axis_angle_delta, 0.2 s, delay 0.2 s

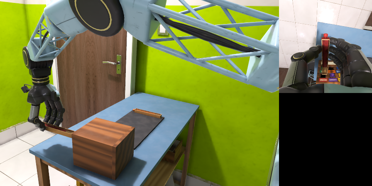R 935 106 906, 2 -3 -100, 25 -97 4, 19, tips 0 -22 176, 30 19 178, 0 20 178, -30 21 178. Camera 193 476 1315, 56 -76 -32, -79 -61 5

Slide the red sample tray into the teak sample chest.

position: -1.2 0.1 0.1; rotation: -0.14 0.87 0.46 0.3; gripper: 0.4; thumb: 0.0 2.1 -0.9; index: 0.0 -1.4 -0.5; middle: 0.0 -0.9 -0.4; ring: 0.0 -1.2 -0.4
